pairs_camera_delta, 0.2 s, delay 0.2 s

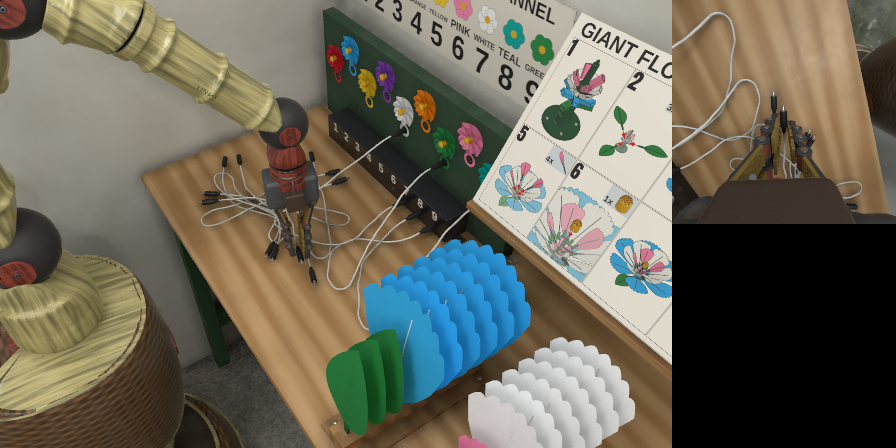R -72 41 1172, 4 72 69, -97 20 -14, 10. Camera 919, -4 -71 -71

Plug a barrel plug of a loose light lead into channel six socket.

position x=+28 y=-61 z=+14 rotation rx=-1.6 ry=-32.5 rz=-31.1 grip=-10
